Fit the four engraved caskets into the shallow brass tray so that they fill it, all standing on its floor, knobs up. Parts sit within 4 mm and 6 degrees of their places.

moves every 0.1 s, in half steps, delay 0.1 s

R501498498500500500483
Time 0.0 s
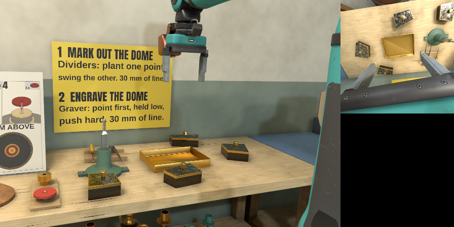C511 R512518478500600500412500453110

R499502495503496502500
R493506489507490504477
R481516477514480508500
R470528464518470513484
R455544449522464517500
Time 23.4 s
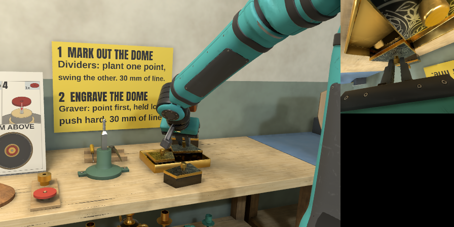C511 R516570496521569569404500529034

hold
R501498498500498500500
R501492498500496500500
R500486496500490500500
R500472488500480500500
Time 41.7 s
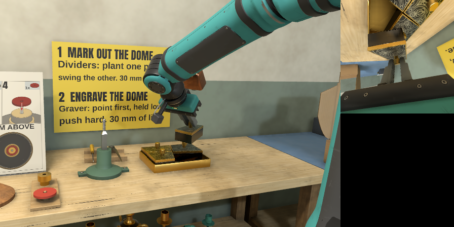C511 R520552487544568559420500560015

R504498465498554499500
R503500470497554501500
R501500473497554501500
R502506476497554501500
R501510482498552499500
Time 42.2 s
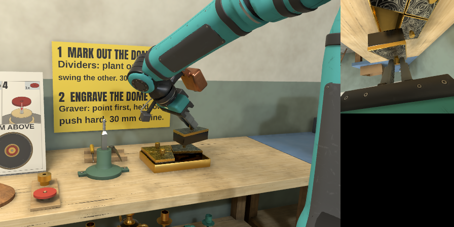C511 R521552481562568540447499585015

R502522488498552499500
R502530492498548499500
R503536495498538499500
R500536496497524501500
R500528496
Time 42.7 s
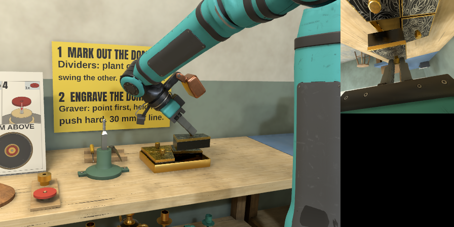C511 R521558479572568517477500597015

R502520497
R501510498
R501504498
hold
hold
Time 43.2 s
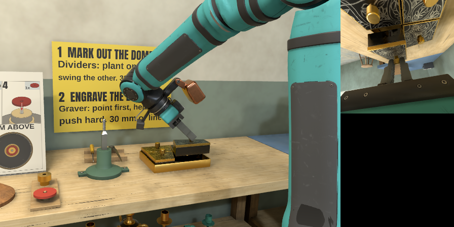C511 R521561479572568515479500598015

hold
hold
hold
R503498499
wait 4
R501498498503502499500
R500502500
R500506500
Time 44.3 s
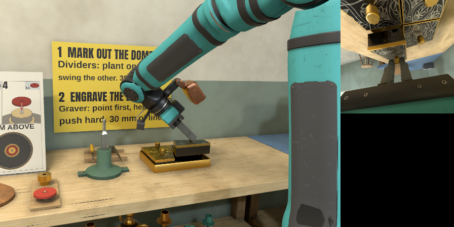C511 R521561479572568515480500598015

R500510500
R501510498
R501512498
R501512498
R501512498
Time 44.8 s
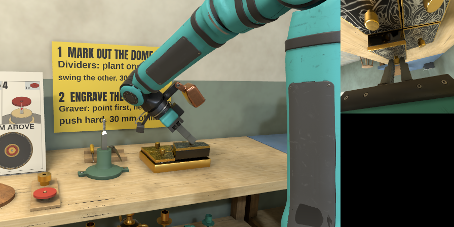C511 R521564479572568515480499598015

R501512498
R501512498
R501512498
R501512498
R501512498
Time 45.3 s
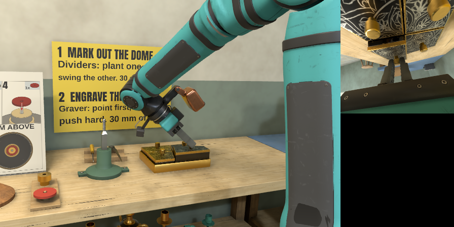C511 R521567479572568515480499598015

R502512501
R502512501
R503512499
R501510498
R501506498
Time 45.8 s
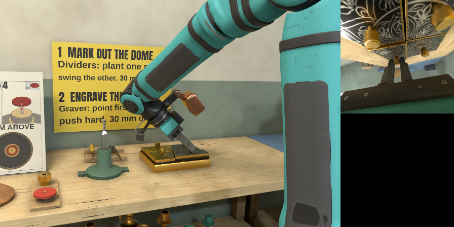C511 R521570479572568515480499598015

R501504498
hold
hold
R501498498500500500529
hold
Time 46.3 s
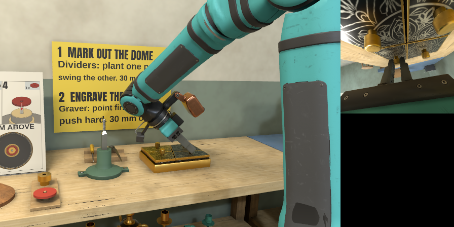C511 R521571479572568515480499598027

hold
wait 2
R498490499
R492480498
R481456494
R468434491
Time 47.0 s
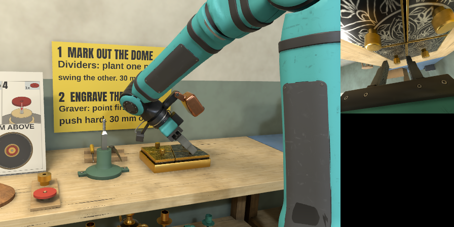C511 R521570479572568515480499598044

R456410489
R450396487
R449394489
R453400489
R464422491
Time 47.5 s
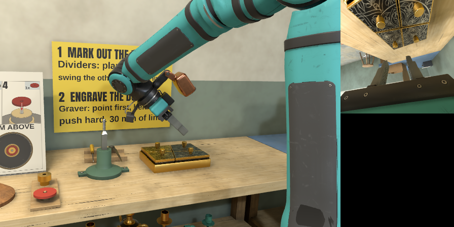C511 R511551477572568515480499598044

R474444492
R487468495
hold
hold
hold
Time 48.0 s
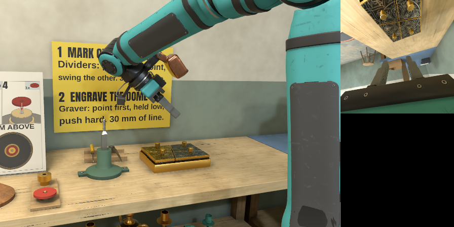C511 R507542476572568515480499598044

hold
hold
hold
hold
hold
